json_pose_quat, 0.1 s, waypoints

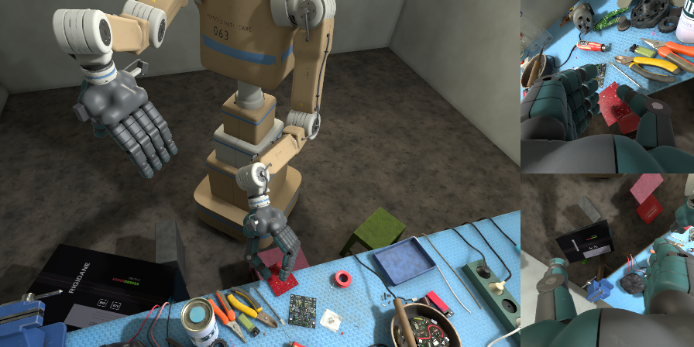R 652 43 387, -1 0 -100, 0 100 0, 156, tips 0 -96 181, 43 93 184, 14 93 184, -14 93 184, -43 93 184. L 623 446 74, 54 60 -59, 44 -80 -41, 34, tips 0 32 180, 43 -28 183, 14 -28 183, -14 -28 183, -43 -28 183. Camera 985 569 914, -58 -30 -76, -48 87 3
{"right": {"position": [0.652, 0.043, 0.387], "rotation": [0.003, 0.000, -1.000, 0.002], "gripper": 0.156, "thumb": [0.000, -0.096, 0.181], "index": [0.043, 0.093, 0.184], "middle": [0.014, 0.093, 0.184], "ring": [-0.014, 0.093, 0.184], "little": [-0.043, 0.093, 0.184]}, "left": {"position": [0.623, 0.446, 0.074], "rotation": [0.285, -0.882, -0.136, -0.349], "gripper": 0.034, "thumb": [0.000, 0.032, 0.180], "index": [0.043, -0.028, 0.183], "middle": [0.014, -0.028, 0.183], "ring": [-0.014, -0.028, 0.183], "little": [-0.043, -0.028, 0.183]}}

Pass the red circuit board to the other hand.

{"right": {"rotation": [0.001, 0.000, -1.000, 0.001]}, "left": {"position": [0.605, 0.431, 0.069], "rotation": [0.346, -0.868, -0.080, -0.346], "little": [-0.043, -0.029, 0.184]}}
